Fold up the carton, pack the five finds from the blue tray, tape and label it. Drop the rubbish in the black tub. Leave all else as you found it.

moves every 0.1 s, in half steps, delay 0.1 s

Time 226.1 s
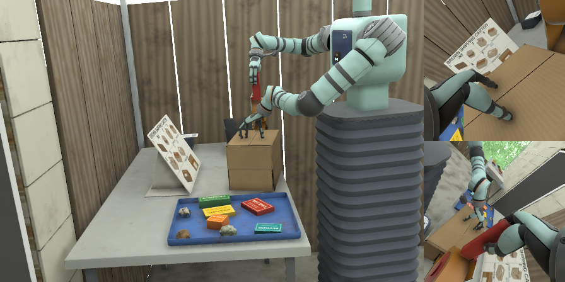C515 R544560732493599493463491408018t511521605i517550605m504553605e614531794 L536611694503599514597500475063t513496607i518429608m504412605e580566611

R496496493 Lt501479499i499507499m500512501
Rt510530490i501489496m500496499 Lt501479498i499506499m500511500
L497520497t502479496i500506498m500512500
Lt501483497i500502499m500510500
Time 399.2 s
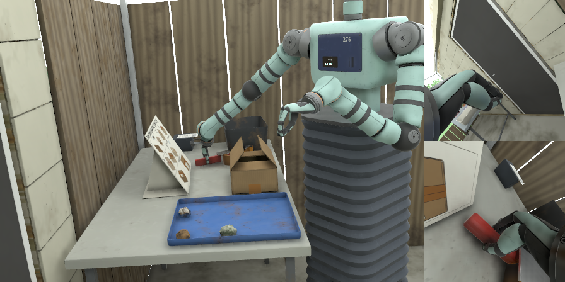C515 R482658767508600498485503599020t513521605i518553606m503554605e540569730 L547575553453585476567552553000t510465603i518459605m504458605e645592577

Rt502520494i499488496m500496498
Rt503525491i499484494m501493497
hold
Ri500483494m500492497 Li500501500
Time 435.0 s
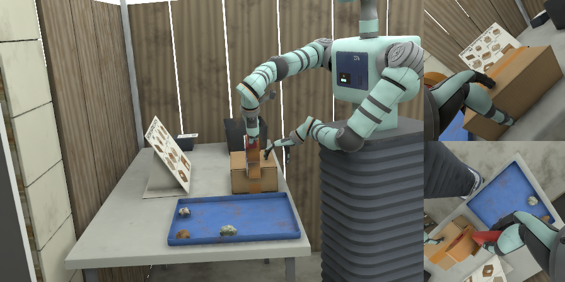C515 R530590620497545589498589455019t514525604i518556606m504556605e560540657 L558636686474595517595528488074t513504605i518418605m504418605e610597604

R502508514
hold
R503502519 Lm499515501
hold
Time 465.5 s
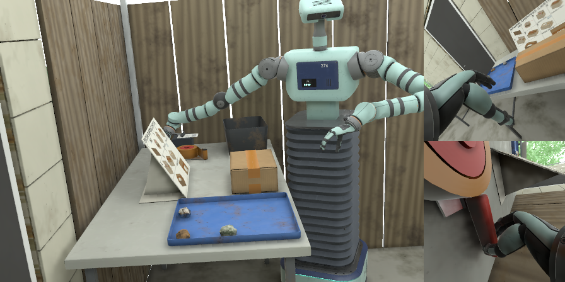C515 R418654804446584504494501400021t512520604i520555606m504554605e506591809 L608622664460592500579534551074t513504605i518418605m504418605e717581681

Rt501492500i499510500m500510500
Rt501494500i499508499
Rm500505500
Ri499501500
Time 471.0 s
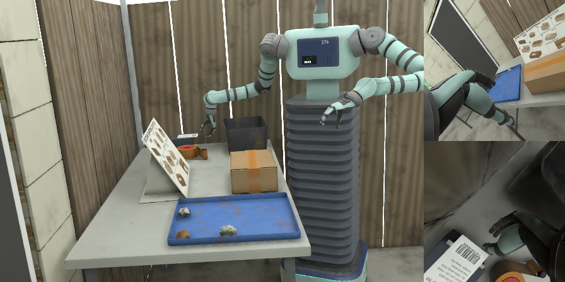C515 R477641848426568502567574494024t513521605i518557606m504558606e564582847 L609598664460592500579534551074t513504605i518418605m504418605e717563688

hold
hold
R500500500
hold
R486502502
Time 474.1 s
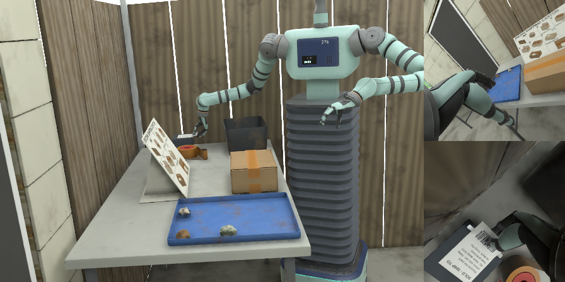C515 R465643849426567502567574498000t513532604i517542605m504543604e551581845 L609598664460592500579534551074t513504605i518418605m504418605e717563688

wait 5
R504500499
R510494499e510504499
R520484499
R531472500
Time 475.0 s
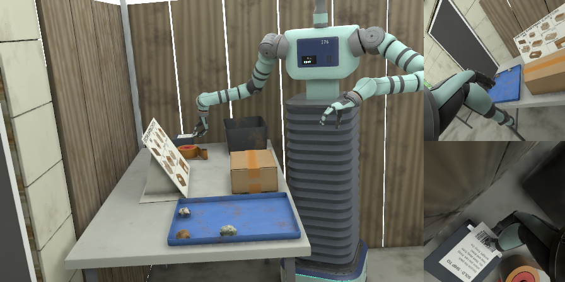C515 R465642849426567502567574498000t513533604i517542605m504543604e552581845 L608598664460592500579534551074t513504605i518418605m504418605e717563688

R534456500m500497499
R534440500t502511496
R531428500m500496498
R526418499e525468533
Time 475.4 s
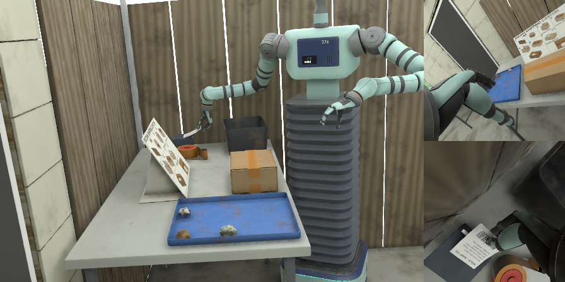C515 R472632849426567502567574499000t513534604i517543605m504544604e560578850 L609598664460592500579534551074t513504605i518418605m504418605e717563688

R517434499
R507470499
hold
hold
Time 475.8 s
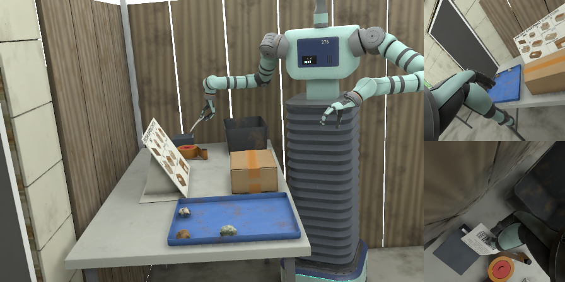C515 R476619849426567502567574498000t513534604i517543605m504544604e564573856 L609598664460592500579534551074t513504605i518418605m504418605e717563688

R499500498
R498496486500494500500 L496498498t500496500i500504500m500505500
R495490463498486501500 L486492496497502497500
R491482440497476503500 L476488494498504494500i500504500
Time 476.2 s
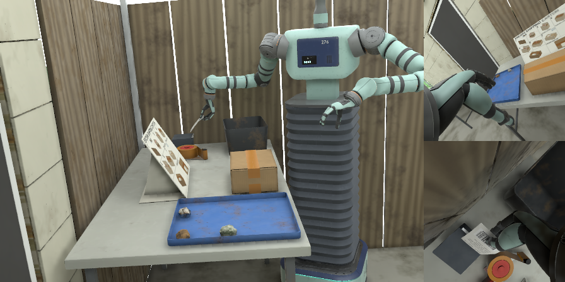C515 R476619848426567500567574500000t513534604i517543605m504544604e563572856 L608598664460592500579534551073t513504605i518419606m504418605e717563687

R489476421497468503500e479498497 L467484491498504491500t500497500i500504500m500505500
R490470410497464503500e472500495 L463484490497506490500t500497500i500504500m500505500
R490466404497462503500e466496497 L461484491497506490500t500497500i500504500m500505500
R493464404497460503500e461492497 L462486492497506490500t500497500i500504500m500505500
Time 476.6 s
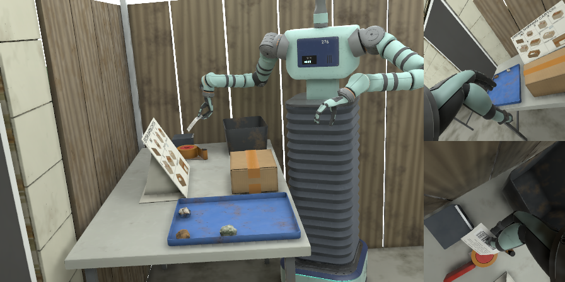C515 R474612828427565480564576515000t513534604i517543605m504544604e557572855 L601594662467594499583529547061t513499605i517425606m504426605e707560680

R494462403497458503500e458490493 L462486492497506490500t500497500i500504500m500505500
R497460403497456503500e454488492 L462490495498508491500t500497500i500504500m500505500
R498460405498458504500e451488491 L462492495498508491500t500497500i500504500m500505500
R501460405498458504500e446486488 L462496495498506491500t500497500i500504500m500505500
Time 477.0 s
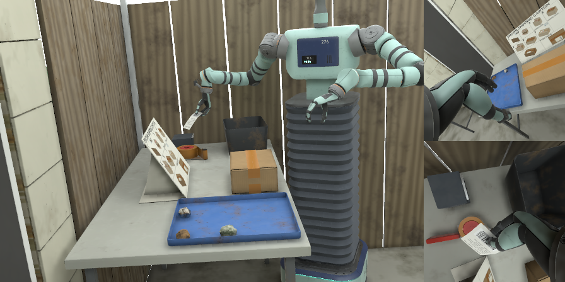C515 R473605809434564460556577531000t513534604i517543605m504544604e550570854 L593592661473596499587525543054t513496605i517429605m504431605e699557675

R506458404498458504500e443484485 L462498495498506491500t500497500i500505500m500505500
R510456403498458504500e441482479 L463502497498508491500t500497500i500505500m499505500
R514458405498458504500e440480475 L465504498499508493500t500496500i500505500m499505500
R520460405501460504500e437476472 L464506501502510493500t500496500i500505500m500505500
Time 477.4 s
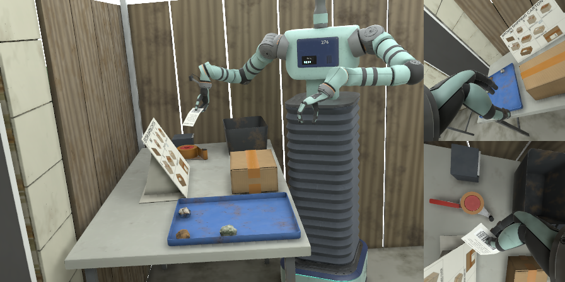C515 R475594784450561439538579548000t513534604i517543605m504544604e533565849 L584591660481598499591518536044t513492605i517435606m503437605e686555671

R524462404501462504500e435474466 L466510503500510494500t500496500i500505500m500505500
R528462403503464503500e434472459 L467514504502510496500t500495500i500506500m500505500
R533464405503464503500 L467516504503510497500t500495500i500506500m500505500
R539470407503466503500 L468520506502512499500t500495500i500506500m500505500
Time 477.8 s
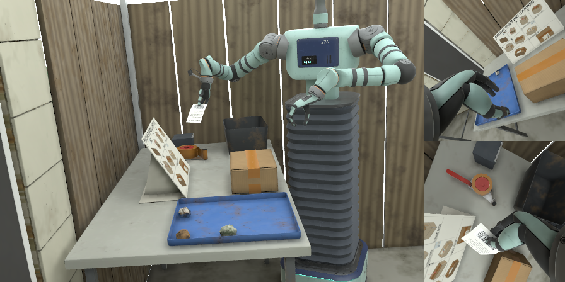C515 R480587765465561429523579557000t513534604i517543605m504544604e522560843 L577594660485599502594514530034t513488605i517440606m503442605e679554670

R547476406503470500500m500495498 L471524509503512500500t500494500i500506500m500506500
R554482408504474499500 L472524507503514500500t500494500i500506500m500506500
R559488412504476499500e446472423 L474528509504514502500t500494500i500506500m500506500
R563494413504478499500e455486418 L476530512505514503500t500494500i500506500m500506500
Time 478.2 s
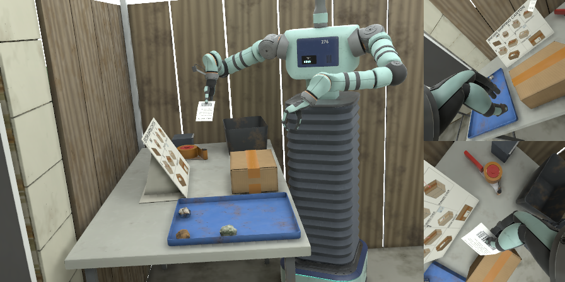C515 R490581744481564425508577564000t513534604i517543605m503543604e508551830 L570598662486599505597512521021t513482605i517447606m503449606e671555671

R568502417504482499500e461490410 L479532515504514505500t500494500i500506500m500506500
R572510421506486498500e470500408 L480532517505514506500t500494500i500507500m500506500
R576520426505488496500e483518402 L483532517505514506500t500493499i500506499
R579526429505492496500e495530400 L484532516505514506500t500493499
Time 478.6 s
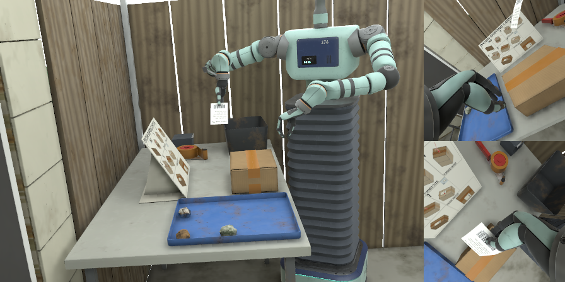C515 R505582725492568427499573568000t513534604i517543605m503543604e499549810 L564606665484598511598514511008t513475605i517454606m503456606e665559673

R580532433506494495500e505536400 L486534517505514506500t500494500
R579538436506496495500e514540405 L489532517505514509500t500496500
R581544440505498496500e524544410 L490532519505514509500t500496500
R582548445505500496500e533546418 L491530518504512507500t500494500
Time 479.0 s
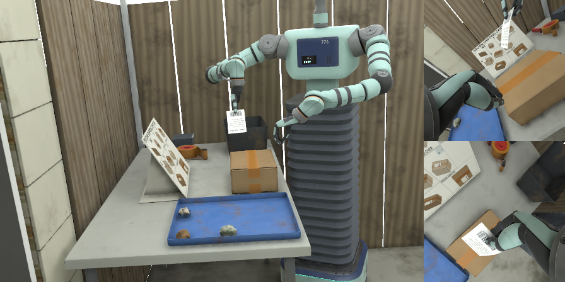C515 R521590710497571430498570572000t513534604i517543605m503542604e499556788 L560613669481597517598519500000t513469605i517458605m503458606e661565677

R581550450503502495500e539546425 L493530519502512506500t500496499i500502500m500501499
R575550456502502496500e543542436 L494524518502510506500t501491497i500506498m500503498
R566548463503504497500e542540447 L496524517504508505500t501491496i500508497
R548534476 L498516510501506504500t500496499i500504499m500501500
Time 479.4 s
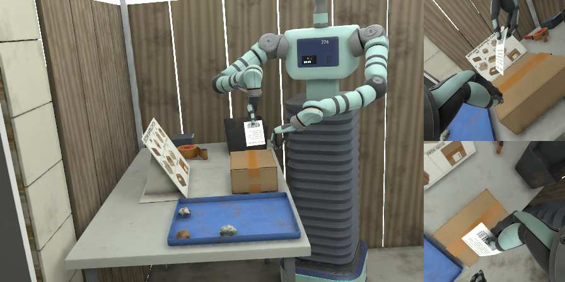C515 R539601698498574433500567574000t513534604i517543605m503542604e507566771 L558619673478595522597524492000t513466605i518457606m503459605e657570682

R521514490 L500506506t500497499
R506502500499500498500 L501500504
L501500504500500500500
L501500502
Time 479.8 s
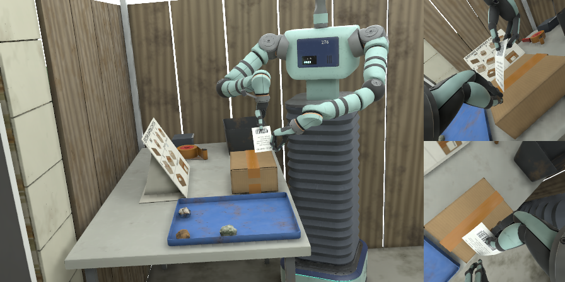C515 R544605694498575433502567575000t513534604i517543605m503542604e511569766 L558621674477594523596526490000t513466604i518458606m503459605e656571683

hold
hold
hold
hold
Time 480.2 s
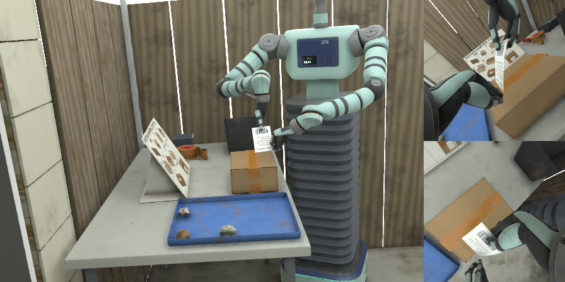C515 R544605694498574433502567574000t513534604i517543605m503542604e511569766 L558621674477594523596526490000t513466604i518458605m503459605e656571683

Rt500511496i500495498m501496497
hold
hold
hold
hold
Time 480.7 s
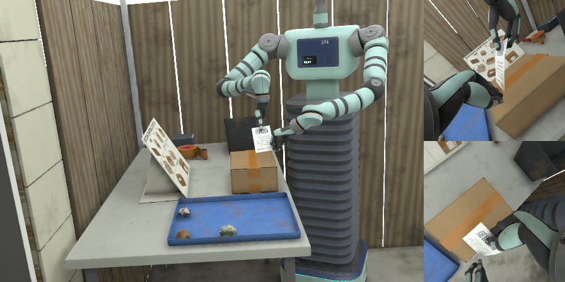C515 R544605694498574433502567574000t513534604i518543605m504543603e511569766 L558621674477594523596526490000t513466604i518458605m503459605e656571683

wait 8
Li499503499
hold
hold
hold
hold
hold
Lt500497499i500502499
hold
hold
hold
hold
hold
hold
hold
Rt501511496
hold
hold
Lt500497499i501500500
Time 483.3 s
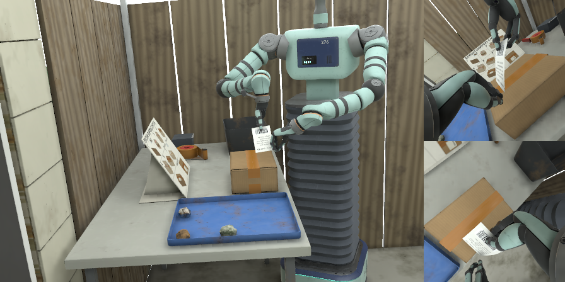C515 R544605694498574433502567574000t513534604i518543605m504543603e511569766 L558621674477594523596526490000t512467605i518460605m503460605e656571683

hold
hold
Lt500497499i500499500
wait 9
R500518497
R499532496 L498500501
R500534500
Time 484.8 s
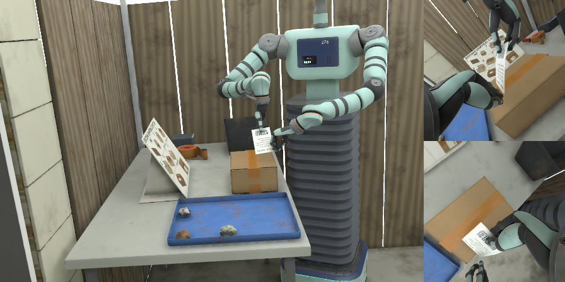C515 R544608694498575433502567575000t513534604i518543605m504543603e512570766 L557621674477594523596526490000t512467605i518460605m503460605e656571683

R502532506
R502530514
R504532523
R503532526
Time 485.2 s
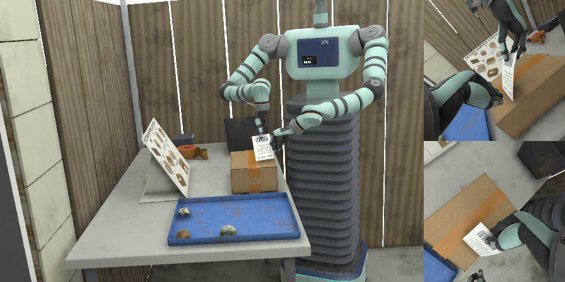C515 R544615695498574433502567574000t513534604i518543605m504543603e514575769 L557621674477594523596526490000t512467605i518460605m503460605e656571683

R502532524e510520531 L498500504
R502540527e513524534 L487504513
R502546530e513522534 L475508526
R501544526e512520529 L461516538
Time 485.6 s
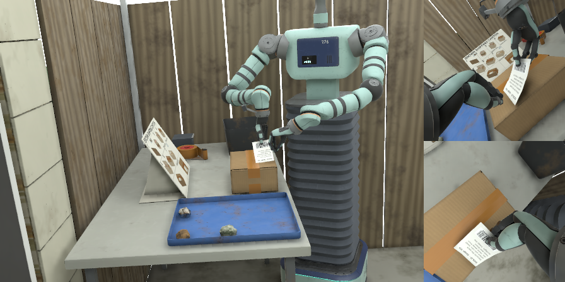C515 R544623701498575433502567575000t513534604i518543605m504543603e516579776 L555622676477594523596526490000t512467605i518460605m503460605e654571684

R501540517e512516521 L452520543
R502534512e510512515 L455528540
R501524507e508508509 L463532534
R501512504 L475534523
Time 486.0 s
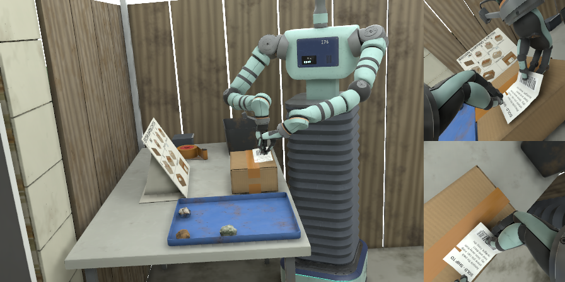C515 R544631704498574433502567574000t513534604i518543605m504543603e519583781 L545627684477594524596526490000t512467605i518460605m503460605e645572690

L487532513
L495526507
L500520503
Lt500497499
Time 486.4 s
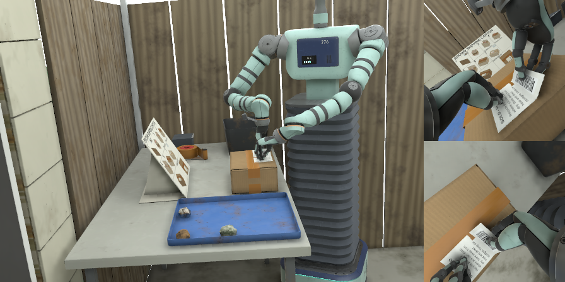C515 R544632704498574433502567574000t513534604i518543605m504543603e519583782 L542633687476594524596527490000t512466604i518460605m503460605e638573696

R501502502 Lt501491496i499504498m500502499
Rt502510496m500494497 L503512500t502484493i499509496m501504498
Lt503482492i498510495m501505497
hold
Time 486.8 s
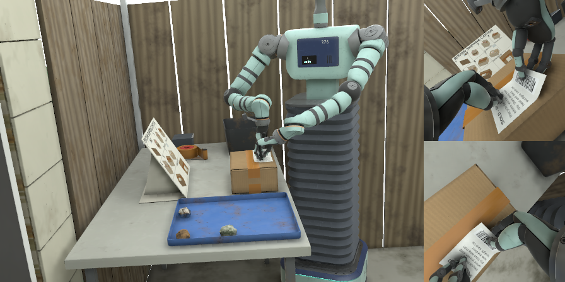C515 R545632705498574433502567574000t513534604i518543605m504543603e519583782 L542633687476594523596527489000t511465603i519462604m504460604e637573697

Rt501508497i499496498m500496497 Li497506497
Rt500503499i500499499m500499499
Rt500499500i500501500m500501500 Lt503484494
Ri500501500m500502500
